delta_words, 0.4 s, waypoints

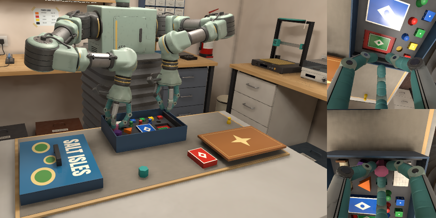R -155 439 964, -14 98 -15, 6 16 98, 24, tips 0 -20 146, 17 9 147, -17 10 146. L 37 377 1013, 0 100 -1, -95 0 31, 19, tips 0 17 147, 15 -8 147, -15 -9 146. Base. Camera 501, 2 36 93, 100 -6 0

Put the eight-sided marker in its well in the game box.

R down 5 close 15t500505499i495498498m506497497 L right 0 tipaway 0 close 1i500500500m501500500 B500500500
